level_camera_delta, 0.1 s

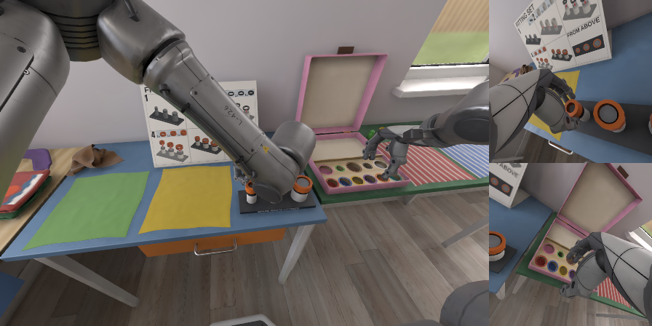R 360 332 361, 0 100 0, 3 0 100, 60, tips 12 13 134, 26 89 135, 7 89 136, -11 44 71. L 22 404 351, 0 100 -1, 68 -1 -73, 40, tips 14 -22 134, 26 -79 135, 7 -79 135, -11 -43 71. Base. Head -8 42. Camera 1249, 0 67 74, 100 0 0

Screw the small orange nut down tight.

R500500500500500500501t500500501i500500500m500500500r500499500 L500500500500500501493t500496500i500505500m500505500r500500499 E501500
